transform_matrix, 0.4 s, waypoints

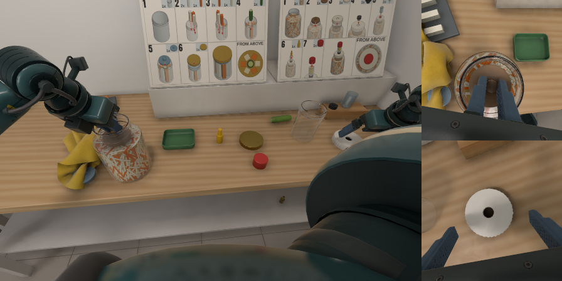R 230 -676 66, 36 -25 -90, -56 -83 0, 110. L 530 -11 163, 35 -30 -89, -66 -75 0, 17. Camera 99 -42 474, 61 -36 -71, -51 -86 0
right matrix: 0.744 -0.560 0.363 0.230 -0.502 -0.828 -0.249 -0.676 0.441 0.003 -0.898 0.066; gripper: 0.110
left matrix: 0.670 -0.656 0.348 0.530 -0.585 -0.755 -0.297 -0.011 0.458 -0.005 -0.889 0.163; gripper: 0.017

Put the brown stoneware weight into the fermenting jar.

right matrix: 0.746 -0.552 0.374 0.230 -0.491 -0.834 -0.252 -0.676 0.451 0.004 -0.893 0.066
left matrix: 0.671 -0.657 0.344 0.530 -0.586 -0.754 -0.296 -0.011 0.454 -0.003 -0.891 0.163; gripper: 0.028
